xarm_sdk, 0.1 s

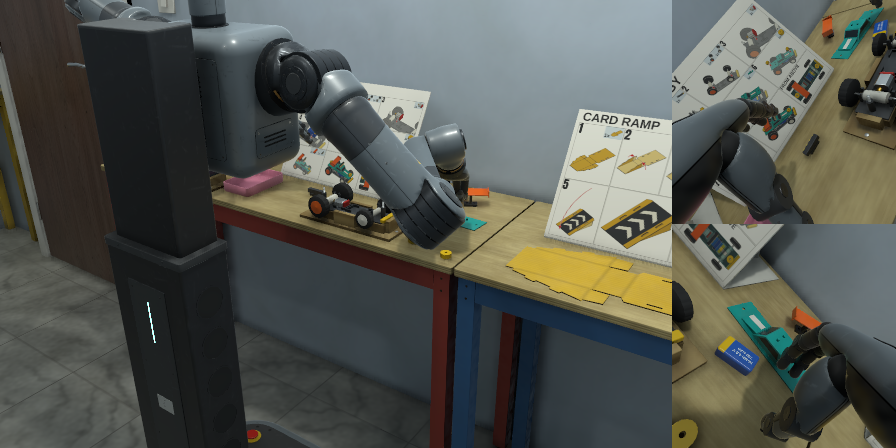R 483 -252 59, 0 1 -100, 96 28 0, 54, tips 16 11 124, 27 81 124, 6 82 124, -13 40 66. L 429 211 151, 1 1 -100, -88 48 -1, 96, tips 19 27 115, 31 -128 111, 6 -133 117, -21 -134 106. Base. Camera -785 -938 673, 71 57 -41, 61 -79 -4
right.set_servo_cartesian([482.5, -251.7, 59.3, -179.9, -0.4, 106.1])
right.set_gripper_position(481)
right.move_thumb(16.4, 10.9, 123.6)
right.move_index(26.7, 81.2, 124.4)
right.move_middle(5.6, 82.2, 124.5)
right.move_ring(-13.1, 40.0, 66.3)
left.set_servo_cartesian([429.0, 211.2, 151.0, -179.6, 0.9, -118.6])
left.set_gripper_position(850)
left.move_thumb(18.6, 27.4, 115.5)
left.move_index(31.5, -128.0, 111.3)
left.move_middle(5.6, -133.1, 116.6)
left.move_ring(-20.8, -134.1, 106.5)
base.move(0.0, 0.0, 0.0)

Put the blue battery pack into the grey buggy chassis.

right.set_servo_cartesian([487.1, -220.1, 62.5, -180.0, -0.5, 105.1])
right.set_gripper_position(417)
right.move_thumb(16.9, 15.2, 123.6)
right.move_index(26.8, 78.9, 124.4)
right.move_middle(5.6, 80.5, 124.4)
right.move_ring(-13.2, 39.8, 66.2)
left.set_servo_cartesian([429.0, 211.5, 150.9, -179.6, 0.9, -118.6])
left.move_thumb(18.6, 28.6, 115.3)
left.move_index(31.7, -127.4, 111.8)
left.move_middle(5.6, -133.0, 116.8)
left.move_ring(-20.4, -134.1, 106.4)
